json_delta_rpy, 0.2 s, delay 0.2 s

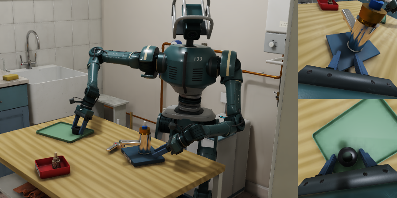R 330 -521 23, 35 -26 -90, -60 -80 0, 72. L 522 -44 36, 8 -84 -54, -100 -9 0, 40. Base. Camera 2095 343 753, -93 -25 -28, -27 96 2

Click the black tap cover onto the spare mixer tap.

{"right": {"position": {"x": 0.5, "y": -0.2, "z": 0.0}, "grip": 0.31}}
